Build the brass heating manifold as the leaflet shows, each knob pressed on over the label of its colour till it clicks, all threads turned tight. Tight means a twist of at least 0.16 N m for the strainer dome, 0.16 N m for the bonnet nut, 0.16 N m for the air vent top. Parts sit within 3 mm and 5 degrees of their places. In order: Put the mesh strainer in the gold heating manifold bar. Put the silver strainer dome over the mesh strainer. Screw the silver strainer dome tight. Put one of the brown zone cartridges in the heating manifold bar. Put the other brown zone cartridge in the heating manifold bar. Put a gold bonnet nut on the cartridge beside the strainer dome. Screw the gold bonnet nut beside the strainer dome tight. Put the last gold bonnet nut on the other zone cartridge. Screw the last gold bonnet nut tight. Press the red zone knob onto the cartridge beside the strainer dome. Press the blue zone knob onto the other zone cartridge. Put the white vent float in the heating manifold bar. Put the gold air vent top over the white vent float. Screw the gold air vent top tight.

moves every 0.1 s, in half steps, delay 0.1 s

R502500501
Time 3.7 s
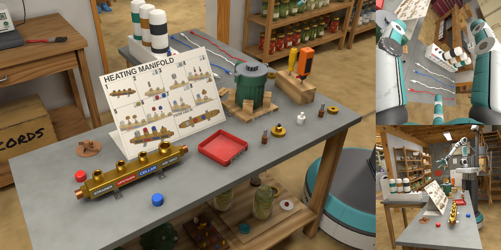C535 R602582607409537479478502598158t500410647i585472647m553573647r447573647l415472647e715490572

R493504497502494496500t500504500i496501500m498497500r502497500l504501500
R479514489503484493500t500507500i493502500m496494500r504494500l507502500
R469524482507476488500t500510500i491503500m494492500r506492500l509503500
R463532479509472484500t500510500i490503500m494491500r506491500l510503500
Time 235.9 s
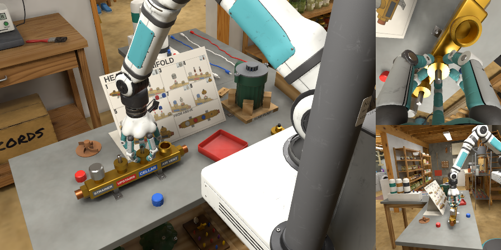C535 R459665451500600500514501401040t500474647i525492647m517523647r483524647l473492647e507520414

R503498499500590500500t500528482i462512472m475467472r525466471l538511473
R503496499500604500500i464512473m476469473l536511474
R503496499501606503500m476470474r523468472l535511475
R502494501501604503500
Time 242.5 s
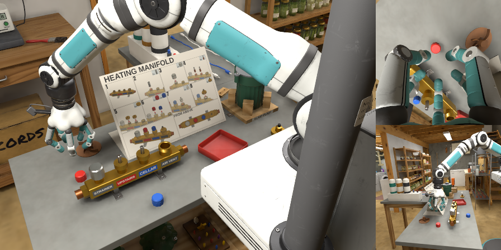C535 R406659451494600503581503558053t500465646i533490646m520528646r480528646l467489646e487545411

R500552500495490491500
R502524501
hold
R503496499
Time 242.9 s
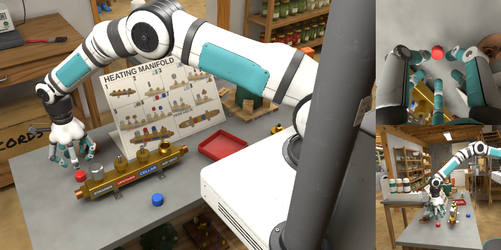C535 R405669451500600500577500563053t500465646i533490646m520528646r480528646l467489646e484553412

hold
R503498499
hold
R503518499
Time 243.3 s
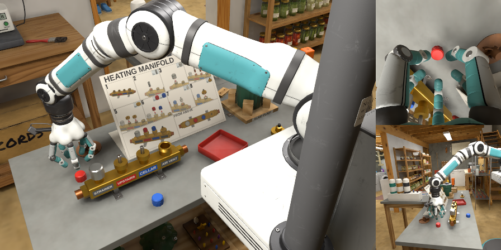C535 R405669451500600501578500563053t500465646i533490646m520528646r480528646l467489646e484553412

R502546496
R502558496
R501552498
R501546498
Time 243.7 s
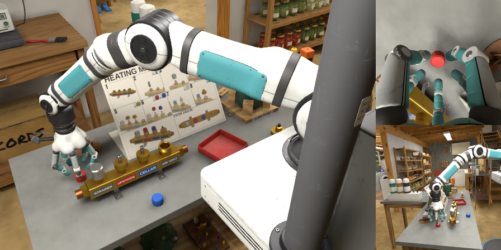C535 R405680451500600500578500563053t500465646i533490646m520528646r480528646l467489646e482561413

R503542499499498502500
R503528499
R503510499500500500500
hold
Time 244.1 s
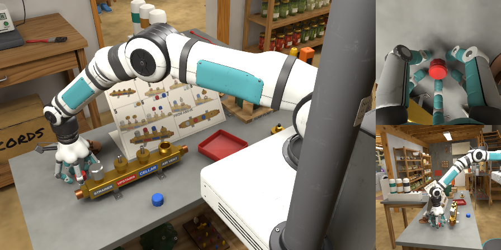C535 R405686450500600500577500564053t500465646i533490646m520528646r480528646l467489646e481566413

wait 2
Rt500503500i497501500m498497500r502497500l503501500
Rt500504500i496501500m498496500
Rm498496500l504501500
Rt500504500i496501500m497496500r502497500l504501500
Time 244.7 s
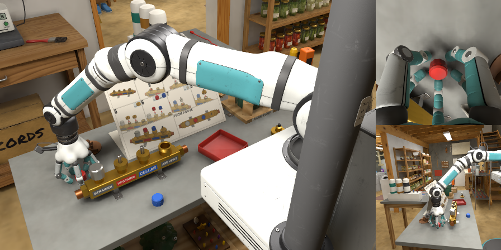C535 R405686450500600500577500564048t500468646i530490646m519526646r482526646l469490646e481566413

Rt500504500i496501500m497496500r502497500l504501500
Rt500504500i496501500r502497500l504502500
Rt500504500i496501500m497496500r502497500l504502500
Rt500504500i496501500m497496500r502497500l504502500
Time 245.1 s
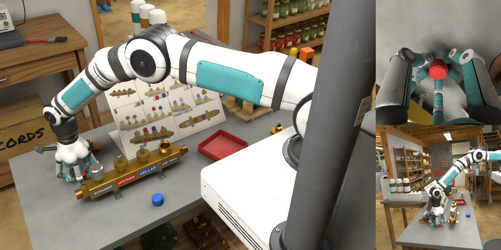C535 R405686450500600500577500563039t500472646i526491646m516522646r484523646l474491646e481566413

Rt500504500i496501500m497496500r502497500l504501500
Rt500504500i496502500m497496500r502497500l504501500
Rt500499500i496502500m500500499r501499500l499500500
Rt500502499i497501499m497497498r502498499l503501499
Rt500511495i485504492m490486491r509487492l516505492
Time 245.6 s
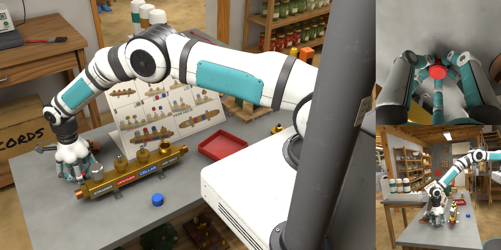C535 R405686450500600500577500563034t500475647i522493647m514519647r485521647l476492647e481566413

Rt500520490i475508484m484477484r516478485l527509484
Rt500516492i479507487m486481487r513481488l523508487
Rm486481487r513482488l522508487
Rt500516491i478506487l522508486
Rm486480486r513481487l523509486
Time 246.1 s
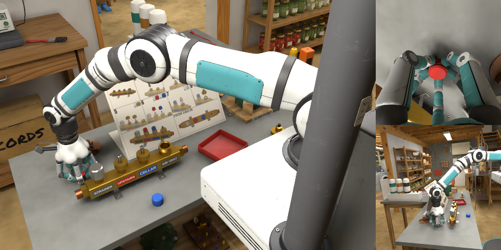C535 R405686450500600500577500563029t500477646i521493646m513518646r487519646l478492646e481566413

Rt500517491i477506486
Rm485479485r513480486l524509485
Rt500518490i476507484m485478484r514479485l525509484
R503474499501498503500i475507484m484478484
R504442500502494505500r514478485
